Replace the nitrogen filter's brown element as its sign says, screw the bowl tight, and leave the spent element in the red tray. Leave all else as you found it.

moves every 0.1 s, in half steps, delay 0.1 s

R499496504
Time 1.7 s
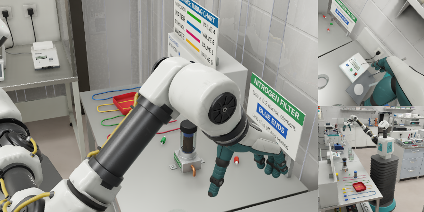C531 R537612380500600500583500556096t515488623i521606624m504606625r487607622l472604602e458615352

hold
Ri501500500r500489501l500498501
R499498502i502500500m501500500r500458494l502476507
Rm502500500r502436467l506446496
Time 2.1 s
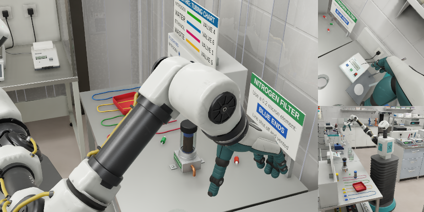C531 R536612380500600500583500556096t515488623i522605624m504606625r487601622l472603603e458615352

Rm502500500r503447447l507438468
Ri501500500r502475452l504461454
Rl501487464
Rl501500483
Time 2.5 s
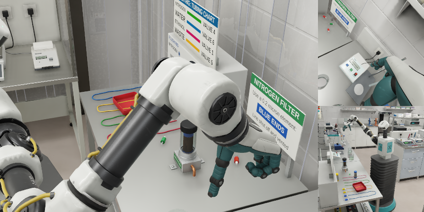C531 R537612380500600500583500556096t515488623i523605624m506606625r490540570l478538570e458615352

Rr500500498l501500495
R499492502l501500496e502496501
R497480501e498484499
R497464503e496468499
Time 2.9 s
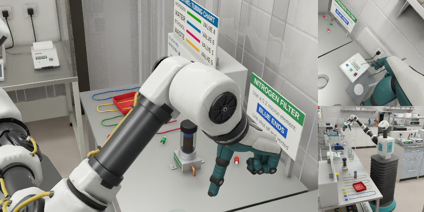C531 R537612380500600500583500556096t515488623i524605624m506606625r490540567l479539560e458615352

R497452503e494448498
R499444502e487428501
R501444503e487428501
R500448504e493442502
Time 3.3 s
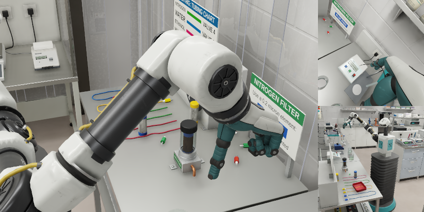C531 R536601379500600500583500556096t515488623i524605624m506606625r490540567l479539560e455602352

R502452505e498452499
R503456503e503458499
R501456503e503458499
R500458504e503462499
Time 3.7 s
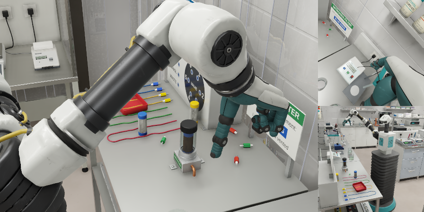C531 R536591379500600500583500556096t515488623i524605624m506606625r490540567l479539560e453589352

R500458504e504464500
R500466504e512484496
R500480504e517500496
Re511506498
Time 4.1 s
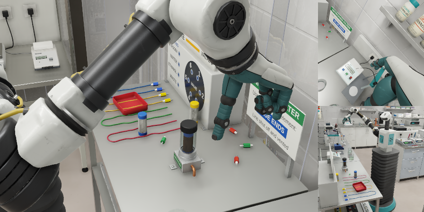C531 R536583379500600500583500555096t515488623i524605624m506606625r490540567l479539560e453581351

hold
hold
hold
hold
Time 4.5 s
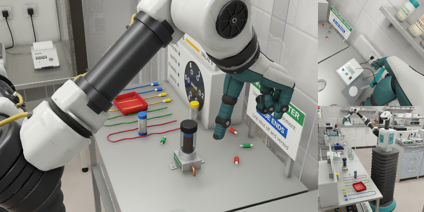C531 R537584380500600500583500556096t515488623i524605624m506606625r490540567l479539560e454582351

B500502501
B501509504
B502520508
B502531512
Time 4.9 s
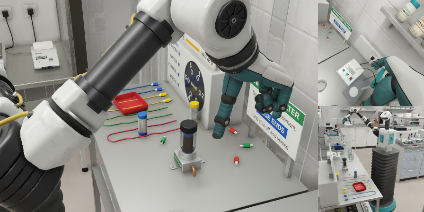C531 R536584382500600500583500556096t515488623i524605624m506606625r490540567l479539560e454582353

B503541515
B503549519
B504556522
B504562524
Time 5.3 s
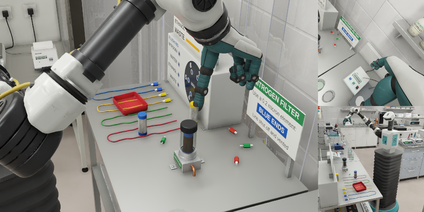C531 R529583407500600500580500561096t515488623i524605624m506606625r490540567l479539560e450581370

B504564524
B504566526
B504564526
B504562524
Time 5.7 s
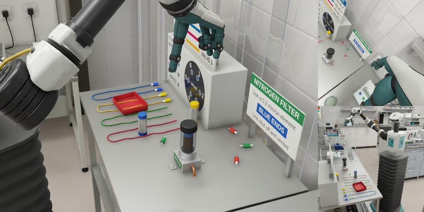C531 R519583443500600500575500566096t515488623i524605624m506606625r490540567l479539560e442582399

R501498498 B504558522
B503550520
B502543517
B502533513
